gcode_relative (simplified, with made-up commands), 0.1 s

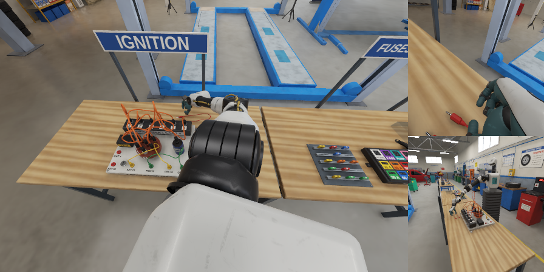R 351 -690 47, 34 27 -90, 66 -75 2, 14, tips 17 27 107, 17 67 108, 6 44 74, -10 40 66, -22 39 60. Base. Head -73 55. Camera 12 -76 736, 17 -54 -82, -95 -30 0

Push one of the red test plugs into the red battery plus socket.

G91 G1 X2.6 Y2.3 Z-2.5 A0.5 B-0.2 C-0.1 S13.7
